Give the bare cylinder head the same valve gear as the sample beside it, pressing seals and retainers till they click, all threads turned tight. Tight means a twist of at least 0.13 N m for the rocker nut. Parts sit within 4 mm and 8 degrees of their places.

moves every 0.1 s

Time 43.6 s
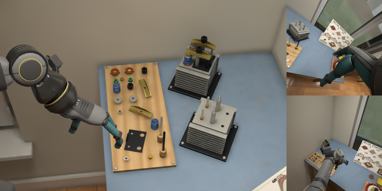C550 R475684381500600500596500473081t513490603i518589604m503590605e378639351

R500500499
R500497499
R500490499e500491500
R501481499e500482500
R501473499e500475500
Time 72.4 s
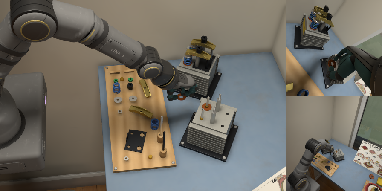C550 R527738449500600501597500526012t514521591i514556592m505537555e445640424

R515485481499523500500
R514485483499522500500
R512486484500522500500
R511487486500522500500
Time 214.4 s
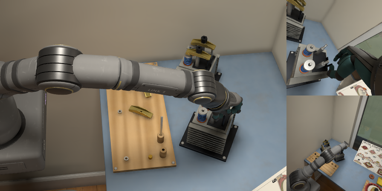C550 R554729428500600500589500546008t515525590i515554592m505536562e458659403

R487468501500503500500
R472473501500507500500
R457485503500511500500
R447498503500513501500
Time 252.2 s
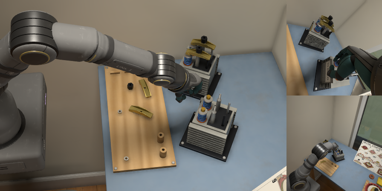C550 R530733446501600500583499556008t514525591i515553592m505537562e447643409

hold
hold
Rt500498503i500504504m500500504
Rt500488511i500515512m499503519
Rt500476514i502527513m499522537
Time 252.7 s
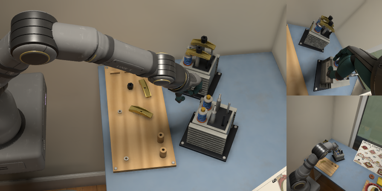C550 R530733446500600500583500556018t514519597i514563601m504536573e447643409

Rt501472510i502530507m500544538
Rt499475503i504518502m501546525
Rt498485499i504509499m501534508
Ri503503499m501518500
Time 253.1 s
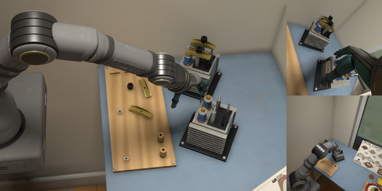C550 R530733446500600500583500556081t513491604i519587605m505584606e447643409

hold
hold
R498497502500501500500t500502501i501498501m500497500
R495496505500502500500t500508501i501493500m500491500
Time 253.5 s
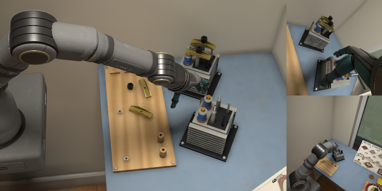C550 R530732446500600500583500556081t513490603i519586605m505589605e447643409

R490500512500503500500t500511501i501490500m500488500
R484507517500504500500t500512501i500491499m500488500
R479514524500506501500i500491499m500488500
R475518529500507500500t500506499i500489500m500488500
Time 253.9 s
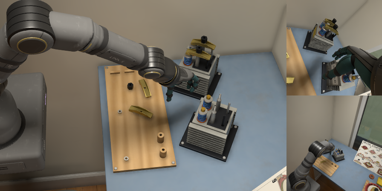C550 R524735453500600500586500551056t513504606i520573605m505573605e445641414

R471522534500508500500t500503498i500487500m500488500
R468524537500508500500t500506499i500489500m500489500
R468524537500509500500t500510500i500495500m500495500
R469523536500509500500t500511500i500497500m500496500
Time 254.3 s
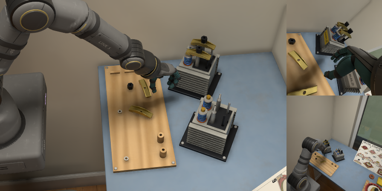C550 R513744467500600501591500541038t513511605i520561605m505562605e443639428

R472521532500508500500t500502500i500498500
R475519529499507500500t500504499i500496499m500495499
R479516524499506500500t500503500i500499500m500499500
R483513520500504500500t500503500i500499500m500499500
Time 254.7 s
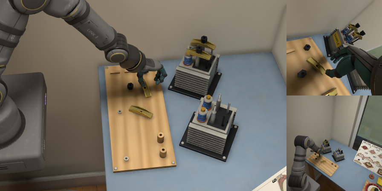C550 R505750477500600500594500533030t513516604i520559605m505558605e438641444

R487510515500503500500t500507499i500498500m500499499
R491507510500502500500t500501500i500501500m500501500
R494504506t500501500m500502500
R497502503500501500500
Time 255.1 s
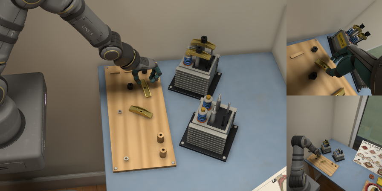C550 R501753481500600500595500531028t513519604i520559605m505559605e436642451

hold
hold
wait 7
R500506498
R500512498
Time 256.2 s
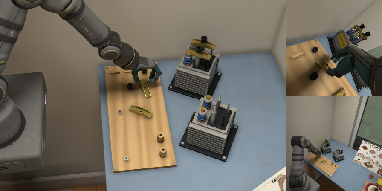C550 R501753481500600500595500530029t513519604i520560605m505560605e436643451

R500516498500499500500
R500516499
R500514499
R500511499
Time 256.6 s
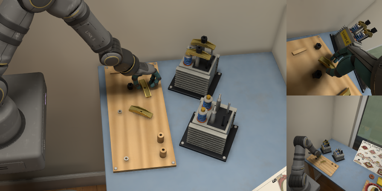C550 R501759481500600500595500531029t513519604i520560605m505560605e440646451

R500506499
hold
hold
hold
Rt500505500i500496500m500496500
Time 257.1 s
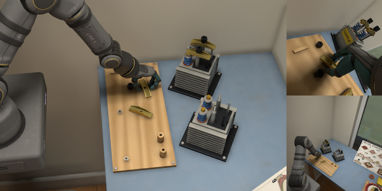C550 R501761481500600500595500531029t513519604i520560605m505560605e441647452

hold
Ri500496500m500496500
Rt500504500i500496500m500496500
Rt500503500i500496500m500496500
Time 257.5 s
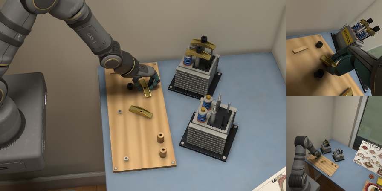C550 R501761481500600500595500531018t513524604i520555605m505555605e441647452

Rt500503500i500496500m500496500
Rt500504500i500495500m500495500
Rt500501500i500499500m500499500
Rt500505498i499498499m500499499
Rt501510497i499496498m500497498
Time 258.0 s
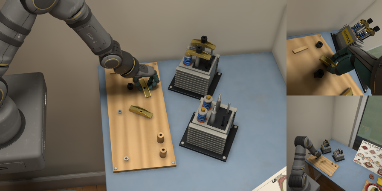C550 R501761481500600500595500531015t513525604i520553605m505553605e441647452

Rt501513496i499495498m500495498
Rt501511497
Rt501511497i499494499
hold
Rm499495498
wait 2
R501495499
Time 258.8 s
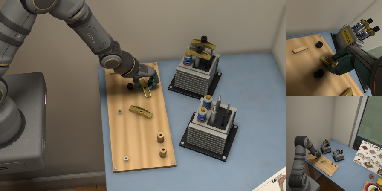C550 R501761481500600500595500531014t513526604i520552606m505553605e441647452

R502490497
R506485493
R511483488
R517482482
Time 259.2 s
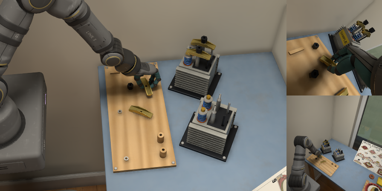C550 R503757479500600500595500531014t513526604i520552606m505553605e440644449

R521480477500499500500
R526477472
R530474469500498500500
R533471465500497500500
